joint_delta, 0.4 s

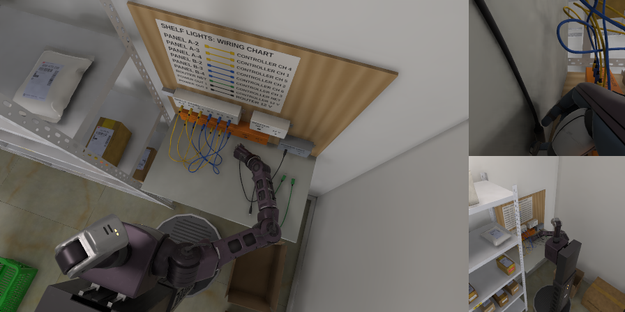R joints 43 48 -60 77 113 -32 -118, 581 -184 862, 70 10 -71, -7 99 7, 12, tips 12 22 104, 13 57 105, 6 37 62, -8 33 56, -18 33 50. Torso joints 705. Base. Camera 170 -274 1977, 31 10 -94, 31 -95 1

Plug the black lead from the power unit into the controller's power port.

R495492506486506494486496t501504501i500495500m500500500r500500500l500500500
